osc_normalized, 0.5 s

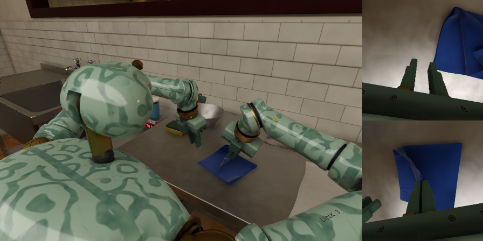R 539 -110 960, 28 33 -90, -4 -94 -35, 2. L 524 28 971, 23 -8 -97, -30 -95 1, 21. Camera -32 -299 1384, 73 51 -45, 57 -82 -1

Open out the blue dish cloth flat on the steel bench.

[0.009, -0.155, 0.028, 0.203, -0.005, -0.296, 0.95, 0.001, -0.333, -0.065, -0.001, 0.004, -0.022, 0.61]
